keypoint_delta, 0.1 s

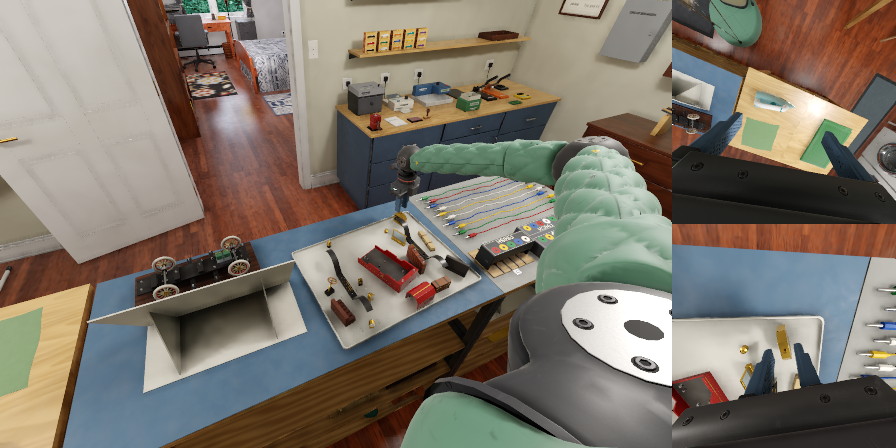R 254 704 897, 0 100 0, 77 0 64, 28. L -767 133 -104, 0 100 0, -83 0 -56, 110. Base. Head -34 41. Camera 789, 0 66 75, 100 0 0

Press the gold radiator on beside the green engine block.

R500505500 L500500500500500501500500501 B500500500
